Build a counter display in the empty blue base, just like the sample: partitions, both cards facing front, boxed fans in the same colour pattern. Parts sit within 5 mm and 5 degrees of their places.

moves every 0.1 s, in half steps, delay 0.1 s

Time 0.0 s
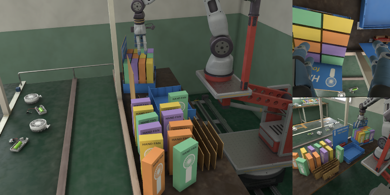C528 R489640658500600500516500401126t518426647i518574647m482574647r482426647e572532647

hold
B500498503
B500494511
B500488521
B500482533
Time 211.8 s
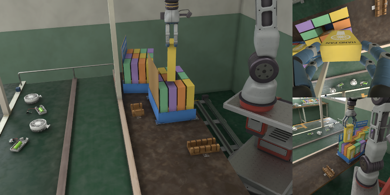C528 R531607586500600499498499400081t518451647i518548647m482548647r482451646e621527561

R523522590502468500500
R518516571502476500500
R509508539502486500500
hold
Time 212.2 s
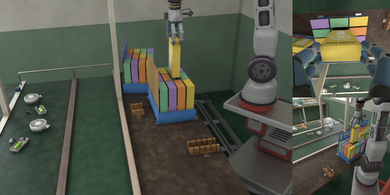C528 R535610602500600499516499401081t518451647i518548647m482548647r482451646e620528564

R500500500
hold
R500504500
R502522500
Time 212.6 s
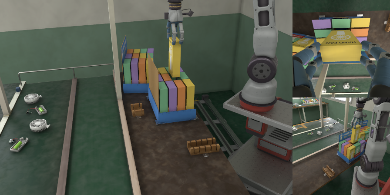C528 R535611602500600500517500401081t518451647i518548647m482548647r482451646e620528563

R504544500
R504568500
R502584500
R500590500
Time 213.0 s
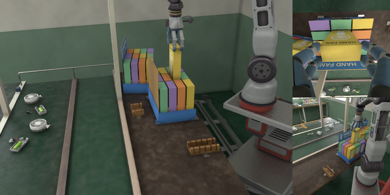C528 R535624602500600500517500401081t518451647i518548647m482548647r482451646e617528565

R500586500
R500568500
R500548500
R500532500
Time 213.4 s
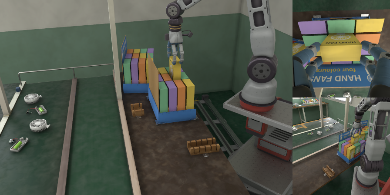C528 R535639602500600500517500401081t518451647i518548647m482548647r482451646e611529568

R500526498
R500514498
R500504500
hold
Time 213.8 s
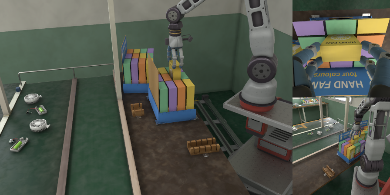C528 R535642602500600500517500401081t518451647i518548647m482548647r482451646e609530568

hold
R500518500
R500538500
R500556500
R500560500
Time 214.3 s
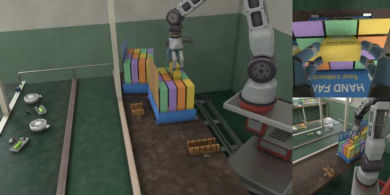C528 R535648602500600500517500401081t518451647i518548647m482548647r482451646e606531570

R500554500
R502540500
R502520500
hold
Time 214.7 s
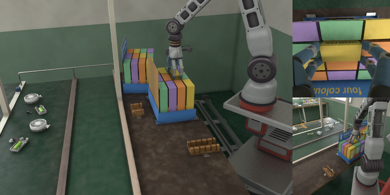C528 R535658602500600500517500401081t518451647i518548647m482548647r482451646e601533572

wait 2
R500502500t500507500i500490500m500489500r500511500
R498504500t500499500i500500501m500500501r500500501
R500504500i500501500m500501500r500499500
hold
Rt500499500i500500499m500500499r500500499
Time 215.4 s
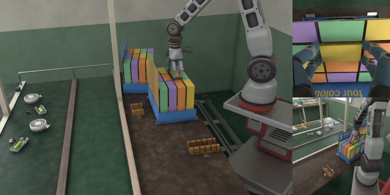C528 R535658602500600500517500401085t518448647i518549647m482550647r482449646e601533572

Ri500501500m500501500r500499500
Rt500496500i500505500m500505500r500496500
R500498498t500493500i500510500m500510500r500492501
R502476500t500491500i500515500m500515500r500488501
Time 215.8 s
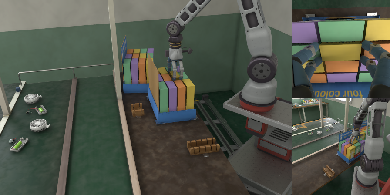C528 R535658602500600500517500401090t518445647i518551647m482551647r482446646e601533572

R506450500t500490500i500519499m500519499r500489500
R514424503t500491500i500514499m500516499r500491500
R524412504t501491500i500508500r500491500
R539410507t501494500i500505500m500504500r500492500
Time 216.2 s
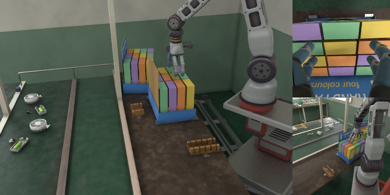C528 R537647602500600500517500401122t518433647i518570646m482572646r482432647e611529568

R553418510t500495500
R565426511t500497500m500500501
R571434510
R563448509
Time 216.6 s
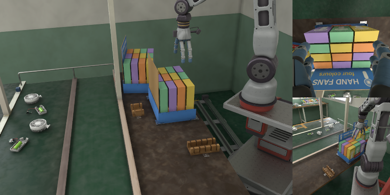C528 R549630604499600500516500401126t518426647i518574646m482574646r482426646e627527561

R549462508
R527480506
hold
hold
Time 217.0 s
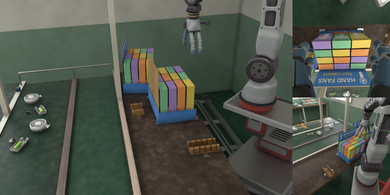C528 R557623606500600500516500401126t518426647i518574646m482574647r482426646e633526558

hold
hold
hold
hold
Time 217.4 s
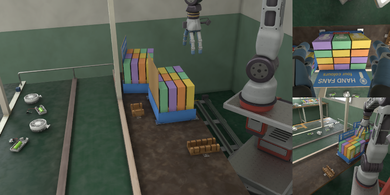C528 R557623606500600500517500401126t518426647i518574646m482574647r482426646e633526558

hold
hold
hold
hold
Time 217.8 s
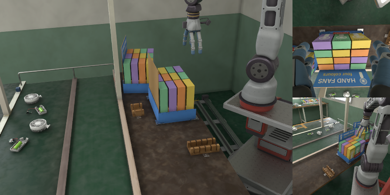C528 R557623606500600500517500401126t518426647i518574646m482574647r482426646e633526558

done
